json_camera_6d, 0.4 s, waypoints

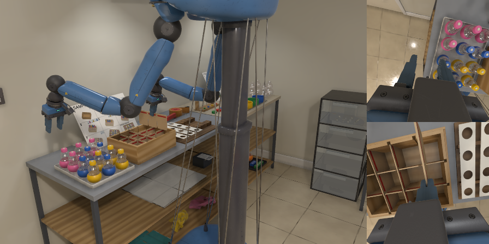R -187 -51 1861, -18 87 46, 61 -27 74, 2. L -587 26 1393, -25 83 50, 61 -27 75, 44. Base. Camera 740, -3 -95 -32
{"right": {"position": [-0.187, -0.051, 1.861], "rotation": [-0.771, -0.416, 0.483, 0.611, -0.269, 0.744], "gripper": 0.002}, "left": {"position": [-0.587, 0.026, 1.393], "rotation": [-0.757, -0.486, 0.437, 0.606, -0.270, 0.748], "gripper": 0.044}, "base": [0.000, 0.000, 0.000]}

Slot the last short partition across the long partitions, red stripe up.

{"right": {"position": [-0.200, -0.041, 1.848], "rotation": [-0.771, -0.415, 0.483, 0.610, -0.263, 0.748], "gripper": 0.000}, "left": {"position": [-0.587, 0.026, 1.393], "rotation": [-0.756, -0.487, 0.437, 0.606, -0.271, 0.748], "gripper": 0.044}, "base": [0.000, 0.000, 0.000]}
